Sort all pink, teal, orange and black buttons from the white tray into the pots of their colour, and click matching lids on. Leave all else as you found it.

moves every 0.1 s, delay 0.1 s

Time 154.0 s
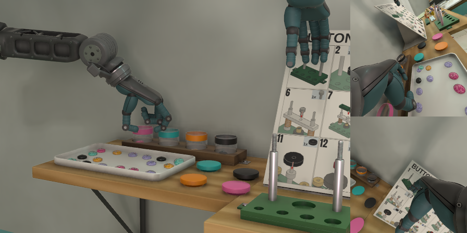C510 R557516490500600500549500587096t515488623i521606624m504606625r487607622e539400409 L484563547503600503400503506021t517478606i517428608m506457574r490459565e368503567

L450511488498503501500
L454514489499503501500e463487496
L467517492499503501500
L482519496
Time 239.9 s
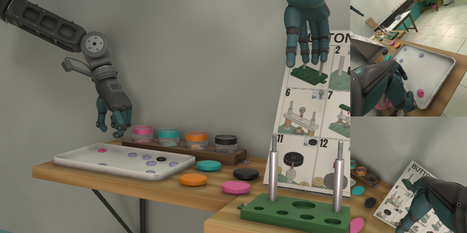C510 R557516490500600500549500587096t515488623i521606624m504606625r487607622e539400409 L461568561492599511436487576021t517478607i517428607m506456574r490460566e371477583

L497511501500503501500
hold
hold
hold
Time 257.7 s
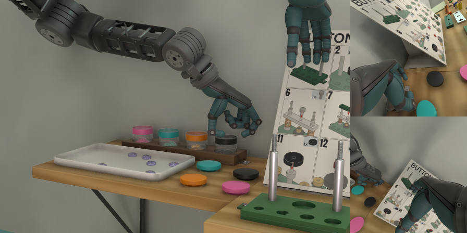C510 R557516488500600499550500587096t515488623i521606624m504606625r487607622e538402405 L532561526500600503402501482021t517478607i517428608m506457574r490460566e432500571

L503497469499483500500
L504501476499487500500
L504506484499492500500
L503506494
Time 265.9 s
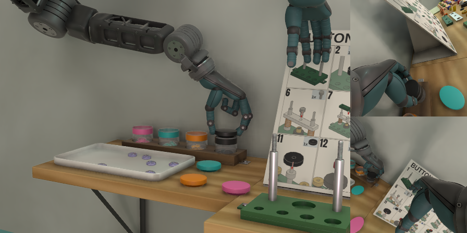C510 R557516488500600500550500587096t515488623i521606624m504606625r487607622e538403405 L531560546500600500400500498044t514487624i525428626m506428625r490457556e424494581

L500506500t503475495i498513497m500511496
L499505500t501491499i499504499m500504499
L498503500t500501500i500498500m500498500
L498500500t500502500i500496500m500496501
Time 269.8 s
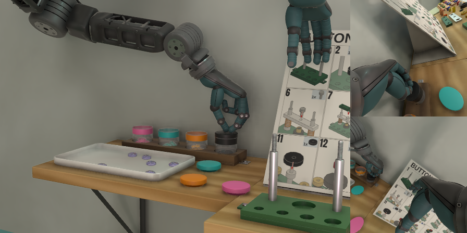C510 R557516488500600500550500587096t515488623i521606624m504606625r487607622e538403405 L531559545499600500400499499006t515462622i523442624m506440624r490460565e424494581

L486489470t501528498i500475500m500478500
L481496458t499505498i500487499m499489499
L477503449t500492500
L477506448t500492501i500501500
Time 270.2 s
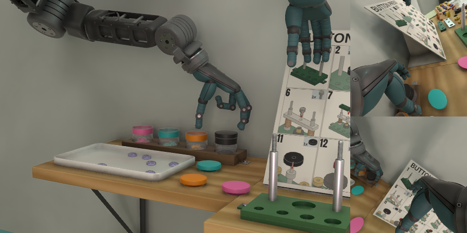C510 R557516488500600500550500587096t515488623i521606624m504606625r487607622e538402405 L525555534500600500400500499078t517504624i524410625m506411625r490460566e423495581

L477509449t499496500e503516484
L477512450t498498500
L479516452
L481520457
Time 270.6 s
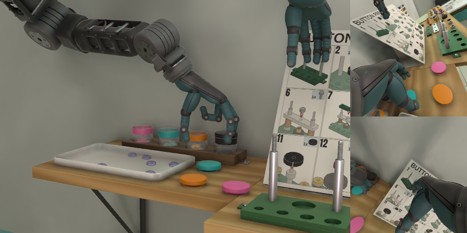C510 R557516488500600500550500587096t515488623i521606624m504606625r487607622e538402405 L516558513500600500400500498070t516496624i524411625m506411625r490460566e424502574

L487522471
L493520486
L497513496
Le502499500
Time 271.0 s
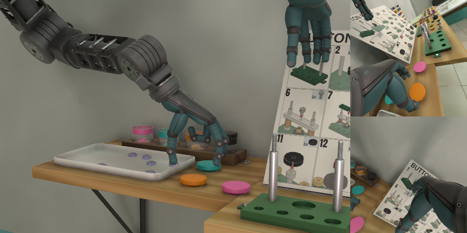C510 R557516488500600499550501587096t515488623i521606624m504606625r487607622e538402405 L510566500500600500400500498070t515496624i524411625m506411625r490460566e423509567

hold
hold
hold
L500506500
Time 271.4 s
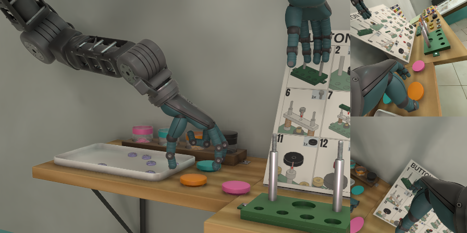C510 R557516488500600500550500587096t515488623i521606624m504606625r487607622e538402405 L510568500500600500400500498070t515496624i524411625m506411625r490460566e424509567

L501511500
L500515499
L500515500t500494500i500505500m500505500
L500512500
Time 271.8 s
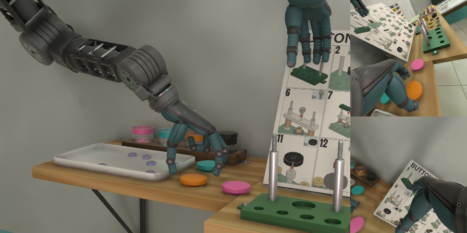C510 R557516488500600500550500587096t515488623i521606624m504606625r487607622e538402405 L510571500500600500400500499070t515496624i524411625m506411625r490460566e423510566

L500508500t500494500i500505500m500505500
L500504500t500494500i500505500m500505500
Li500505500m500505500
Lt500495500i500505500m500505500
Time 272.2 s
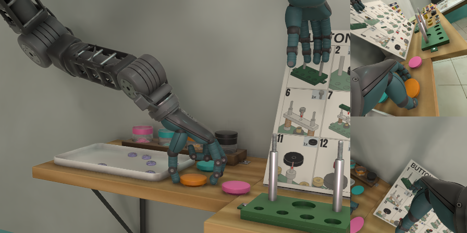C510 R557516488500600500550500587096t515488623i521606624m504606625r487607622e538402405 L510575500500600500400500499059t515490624i524416625m506416625r490460566e423511564

Lt500496500i500505500m500505500
Lt500496500i500505500m500505500
Lt500501500i500505500m500505500
Lt500492499m500503499
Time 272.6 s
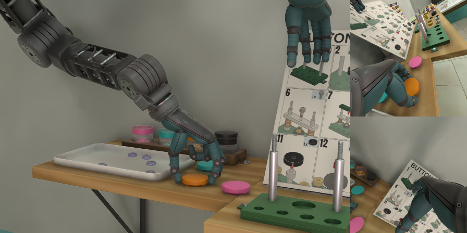C510 R557516488500600500550500587096t515488623i521606624m504606625r487607622e538403405 L510575500500600500400500498049t515485624i524421626m506422625r490460566e423511564

Lt502475495i499510498m500509497r500500498
Lt503460488i498518496m500516495r500500497
L499500500t504459486i498521495m500519494
L499495500t504459486i497524495m500521494r500500497
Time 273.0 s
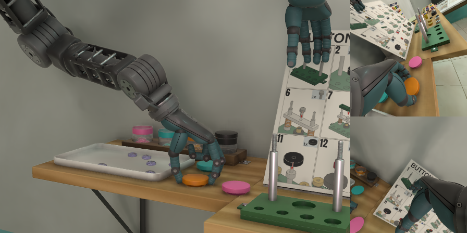C510 R557516488500600500550500587096t515488623i521606624m504606625r487607622e538403405 L510575500500600500400500498045t515482624i524422625m506423625r490460564e423511564

L500489500r500500497
L501480500
L501474500t505458485i498522495r500500497e505491507
L500471500e506490508
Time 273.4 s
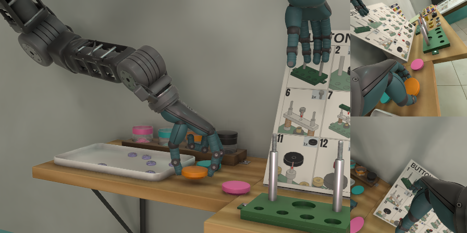C510 R557516488500600500550500587096t515488623i521606624m504606625r487607622e538403405 L510569500500600500400500498044t515482624i524423625m506424625r490460560e423510566

L500474500
L500484500r500499498
hold
L500499500
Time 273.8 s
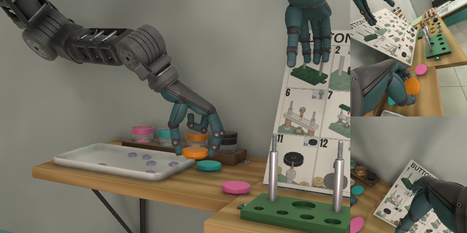C510 R557516488500600500550500587096t515488623i521606624m504606625r487607622e538403405 L510561500500600500400500498044t515482624i525423625m506424625r490459558e425507568

Lr500499499
L501499501
L501494507
L502488516r500499499
L502486533
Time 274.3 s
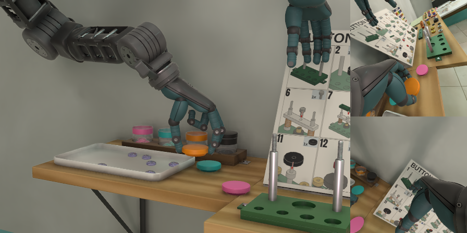C510 R557516488500600500550500587096t515488623i521606624m504606625r487607622e538403405 L510559501500600500400500499044t515482624i525423625m506424625r490458556e424506569

L503488546
L503491555e482479529
L504493558
L504495559
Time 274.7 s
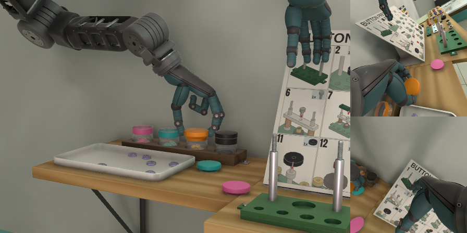C510 R557516488500600500550500587096t515488623i521606624m504606625r487607622e538403405 L512554521500600500400500499044t515482624i525423625m506424625r490457556e419500578

L504497558
L504499557
L504500554
L503502543
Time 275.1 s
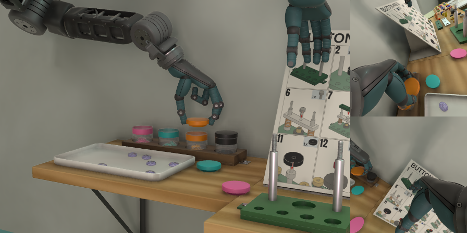C510 R557516488500600500550500587096t515488623i521606624m504606625r487607622e538403405 L513553544500600500400500499044t515482624i525423625m506424625r490457556e411492587

L502503529e495490507
L501502514
Lt506458485
L500501500
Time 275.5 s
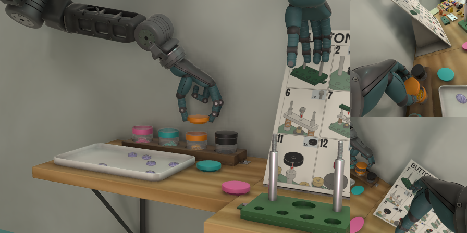C510 R557516488500600500550500587096t515488623i521606624m504606625r487607622e538403405 L514554555500600500400500499044t515482624i525423625m506424625r490457556e408488591

hold
hold
hold
L499508499
L497515499
